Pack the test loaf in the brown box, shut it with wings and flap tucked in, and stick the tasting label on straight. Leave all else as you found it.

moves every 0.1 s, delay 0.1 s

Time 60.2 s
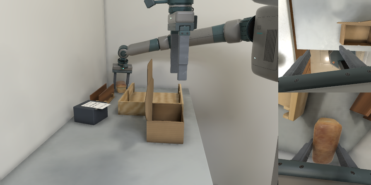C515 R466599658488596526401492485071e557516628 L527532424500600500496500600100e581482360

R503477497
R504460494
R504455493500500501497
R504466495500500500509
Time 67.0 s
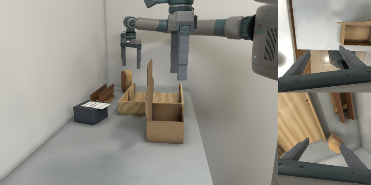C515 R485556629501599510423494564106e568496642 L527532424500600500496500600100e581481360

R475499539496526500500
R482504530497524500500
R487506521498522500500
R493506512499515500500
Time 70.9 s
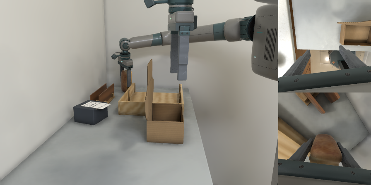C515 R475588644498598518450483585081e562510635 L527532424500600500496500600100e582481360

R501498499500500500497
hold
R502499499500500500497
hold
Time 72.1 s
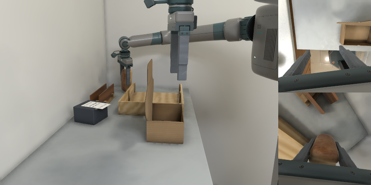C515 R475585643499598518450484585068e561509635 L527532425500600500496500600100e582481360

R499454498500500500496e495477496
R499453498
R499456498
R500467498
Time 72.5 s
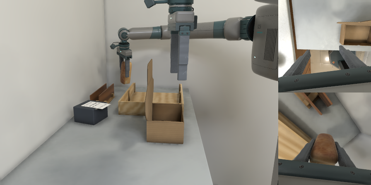C515 R474571643498598518450484585065e561502635 L527532424500600500496500600100e582481360

R500481499500500500497
R501492499500500500496
hold
hold
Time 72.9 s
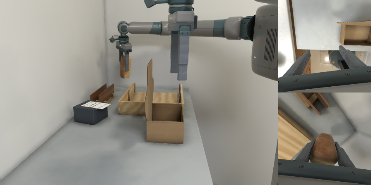C515 R474563643498598518450484585062e561498635 L527532424500600500496500600100e582481360

R508495490497494501500
R516491479493488501500
R528487464490484501500
R537486453489484501500
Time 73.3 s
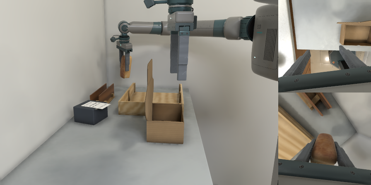C515 R475562640497599515446486583062e563498637 L527532424500600500496500600100e582481360

R543487444490485502500
R545488439491486502500e528501524
R545489435491487502500e524500519
R545489434492488501500e518499514
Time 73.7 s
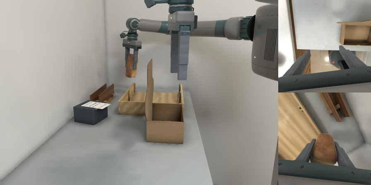C515 R487558625493600504433492574062e573499647 L527532425500600500496500600100e582481360

R544490433492489501500e513500510
R543491433492490501500e509500506
R542491432492490501500
R540492432493490501500
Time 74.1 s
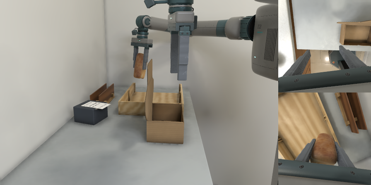C515 R501556604491599495424496565062e579498651 L527532424500600500496500600100e581481360

R539493430493490501500
R538494429493491502500
R536495428493491502500
R535495428492491502500e482500487
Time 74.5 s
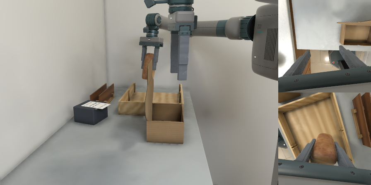C515 R513553582489599487418499557062e579499651 L527532424500600500496500600100e581481360

R532496427493491502500
R530496426492491502500
R528497425493491502500
R526498424492491503500
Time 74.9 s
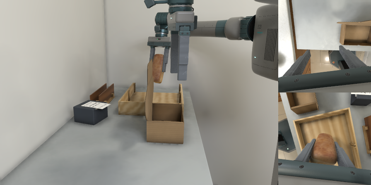C515 R523552559488597479413500549062e573499647 L527532424500600500496500600100e581481360

R523499424492491503500
R520500423492491504500
R516500423492491504500e462508457
R513502422492491504500e462509453
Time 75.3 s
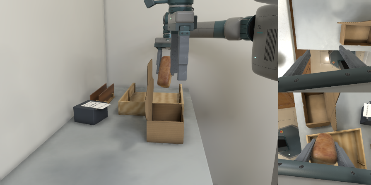C515 R530552535487595470408500540062e562501636 L527532424500600500496500600100e581481360

R509503422491491505500e465513452
R505505422490491505500e467516448
R498506423489491506500
R493508425489490507500
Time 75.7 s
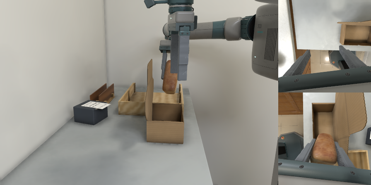C515 R534554510486591460405499531062e550504620 L527532424500600500496500600100e581481360

R488508432488490508500
R486509442488490509500
R486509456488491510500
R487508468488491510500
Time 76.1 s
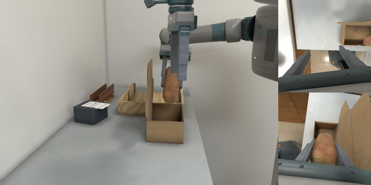C515 R531557487485584448402495520062e543512606 L527532424500600500496500600100e581481360

R491505482491494508500
hold
R498499499497499502500
hold
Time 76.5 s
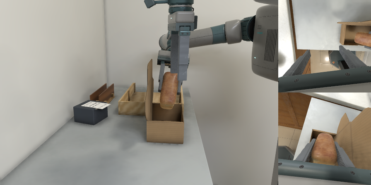C515 R527559478482577439402488513062e543519604 L527532424500600500496500600100e581481360

hold
R501499501
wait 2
R501500502
hold
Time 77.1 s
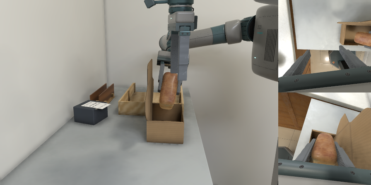C515 R527559478482576438402488513062e544519604 L527532424500600500496500600100e581481360

hold
R500499502
hold
hold
hold
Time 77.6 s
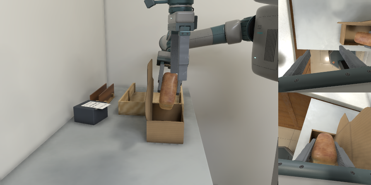C515 R527559479482576438402488513062e544520605 L527532424500600500496500600100e581481360

R500513496
R499527491
R498540486
R497543485e503528487
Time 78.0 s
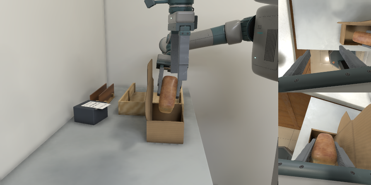C515 R526564477482576438402488513062e544522603 L527532424500600500496500600100e581481360

R497540488e503523488
R498536492
R499531495
R499527498
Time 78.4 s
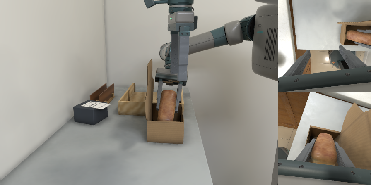C515 R525577473483576438402488513062e545530600 L527532424500600500496500600100e581481360

R500521503
R501516508
R501513513
R502511514
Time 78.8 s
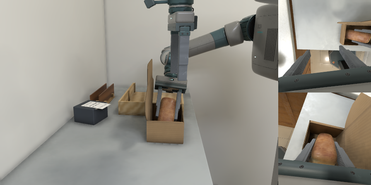C515 R525585473482576438402488513062e546535599 L527532424500600500496500600100e582481360

R502510514
R502512513
R502512512
R501511511
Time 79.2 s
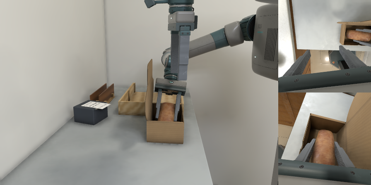C515 R525588478482576438402488513061e549536603 L527532424500600500496500600100e582481360

R501510510
R501511509
R501511508
R501511507
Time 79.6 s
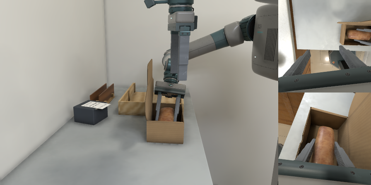C515 R525592481482576438402488513062e551538606 L527532424500600500496500600100e582481360

R501508505
hold
hold
hold
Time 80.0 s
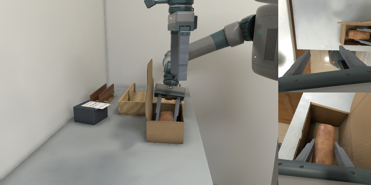C515 R525595482482576438402488513062e552540608 L527532424500600500496500600100e582481360

R501499500500500500520
hold
hold
hold
R501498501
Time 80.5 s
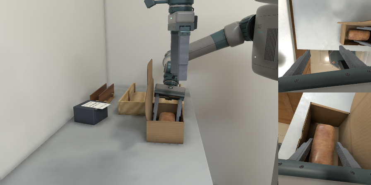C515 R525595482482576438402488513082e552540607 L527532424500600500496500600100e581481360

R502490501
R502478501
R504460501
R505446500
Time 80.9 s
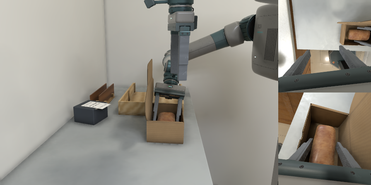C515 R525593482482576438402488513082e552539608 L527532424500600500496500600100e581481360

R506436500e486462500
R506436500500500500500e487462501
R505452500e490470500
hold
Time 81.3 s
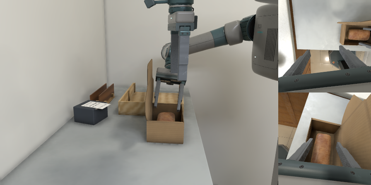C515 R526574482482576438402488513082e548528608 L527532424500600500496500600100e581481360

hold
R501497501
hold
hold
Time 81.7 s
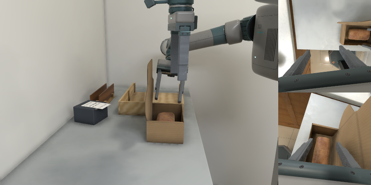C515 R527568482482576438402488513082e547524608 L527532424500600500496500600100e581481360

hold
hold
hold
B498502499
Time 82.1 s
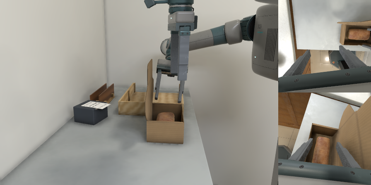C515 R527568482482576437402488513082e547524608 L527532424500600500496500600100e581481360

B493509495
B486520490
B479531485
B472540481
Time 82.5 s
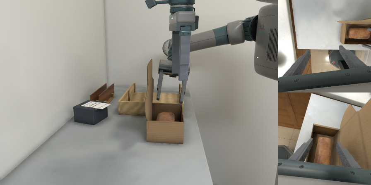C515 R530568480481576437402488515082e551524606 L529532423500600500498500600100e582481358

R503498496 B467548478
B463553475
B462556474
B462555473
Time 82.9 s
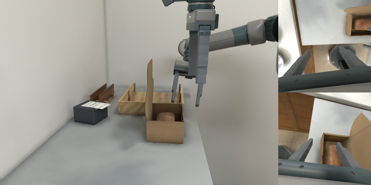C515 R544568469477576439403488522082e571524595 L539532411500600500504500600100e587481345

B464553475
B466549476
B471543480
B476535483
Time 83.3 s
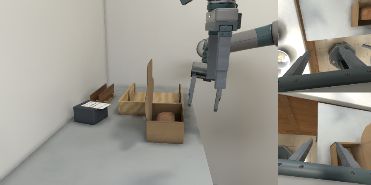C515 R557568456473576441405488528082e593524580 L548532399500600501511499599100e591481330

B483525489
B490514493
hold
hold
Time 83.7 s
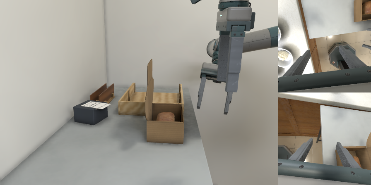C515 R562568450471576442406488531082e604524572 L551532393500600501514499599100e593481322

hold
hold
hold
R500490507504500498497 L499498503500490500493
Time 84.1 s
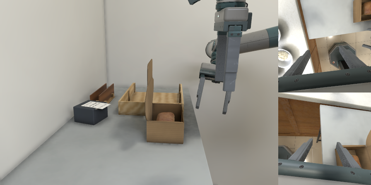C515 R561568451471576442406488531082e604524572 L551532395500600500514500599100e593481322

R497482519507500495500 L493497511500480500486
R491473537510500493497 L485495521500471499500
R487468552511499492500 L479494528500468499493
R482465563512499492497 L474495535500467499500
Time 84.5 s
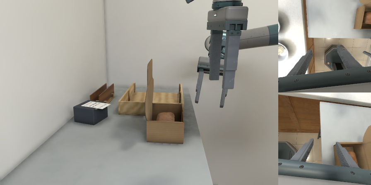C515 R560563457475581448405490530075e603518572 L548532398501600501493499600079e591480324

R480463569512499492500 L469496540500467500493
R476464572511499493497 L465499546499467500500e471492550
R473465573511498493500 L461501550499467500493e471491556
R469468572512498493497 L458505554499467500500
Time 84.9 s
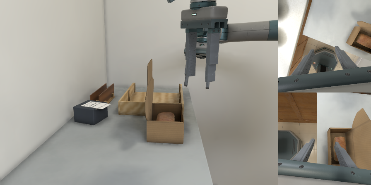C515 R552552479482589458404494528069e606505579 L538531410502600500457500590065e583478337

R465470572512498494500 L456508557500466501493
R460474569513497494497 L455512558500466501500
R454478566514497494500e484473480 L455515558500467502500
R448484559516496495497e476474468 L457518555499468502500
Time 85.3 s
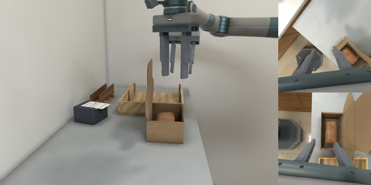C515 R540542502490595469403498525063e608496581 L523534428503600500427502568058e573476357

R443491551517495495500e469475455 L460520551499468502500
R446501538518494496497 L466521543500470502500
R453509527517494497500 L473519535500472502497
R466515516516494498500 L480519524500474502497
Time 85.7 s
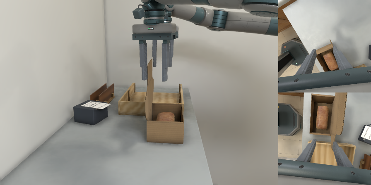C515 R522540518498599485402501519057e600488570 L510540445502600500408502539057e567479380

R478518509514495499500 L487517517500476503500
R489514504510497500500 L493511509500483502500
L498506504
hold
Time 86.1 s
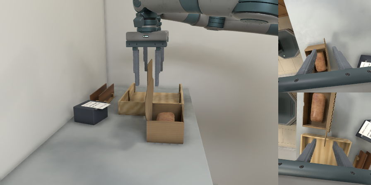C515 R515545521501600498401501514057e593487558 L505545450500600500401500515055e566482390

L502500500500499501500
hold
hold
L501499499
